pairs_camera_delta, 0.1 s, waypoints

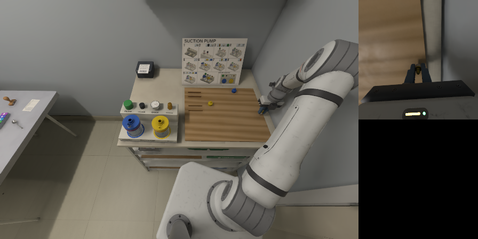R 511 -48 837, -1 54 84, 100 5 -3, 15. Base. Head 20 57. Camera 718, 0 -54 -84

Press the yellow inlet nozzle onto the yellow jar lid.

position x=-40 y=-8 z=-31 grip=-15 | base forward=+0 left=+0 turn_left=+0.0 | head pan=-0.6 tilt=-0.2
